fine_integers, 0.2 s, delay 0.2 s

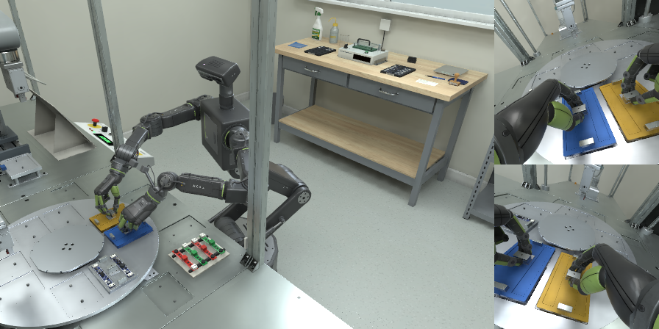R 594 256 30, 1 37 -93, 96 24 11, 9, tips 15 34 125, 24 57 126, 6 58 125, -10 43 56, -22 41 51. L 553 373 34, 27 -26 -93, -90 -42 -15, 9, tips 15 -35 124, 23 -58 126, 6 -60 124, -10 -43 56, -22 -42 51. Base. Camera 650 1512 939, -37 -77 -52, -90 43 2
59350,25610,2955,-17528,-22887,-4530,882,1503,3365,12453,2402,5702,12563,630,5792,12537,-992,4315,5564,-2173,4138,5122,55307,37299,3411,25253,-16573,5766,916,1476,-3475,12380,2274,-5783,12578,607,-5998,12355,-1037,-4288,5594,-2218,-4154,5068,0,0,0

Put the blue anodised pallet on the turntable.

59352,25573,2895,-17538,-22866,-4519,0,1835,5368,11748,2199,4735,12194,519,4852,12131,-1003,4338,5519,-2135,4138,5134,55300,37374,2699,25259,-16581,5774,0,1937,-5472,11594,2070,-4421,12059,628,-5479,12123,-1071,-4237,5570,-2184,-4152,5059,-15,-7,0
